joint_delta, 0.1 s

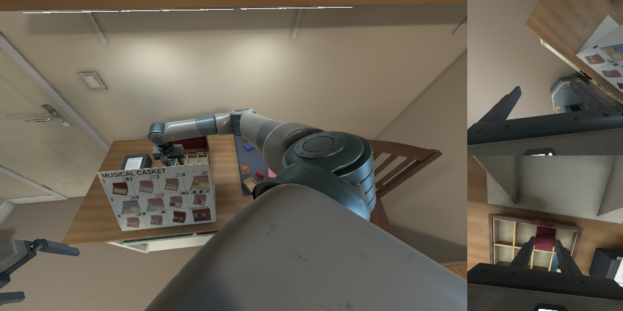R joints 55 34 -71 89 -118 88 95, 619 -214 73, -1 -1 -100, 70 72 -1, 52. L joints 115 -24 147 115 85 40 102, 529 288 190, 0 0 -100, 0 -100 0, 128. Torso joints 851. Base. Head -50 52. Camera 105 -59 769, 39 -47 -79, -77 -64 0

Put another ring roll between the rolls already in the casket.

R496498498493496493497488 B500500500
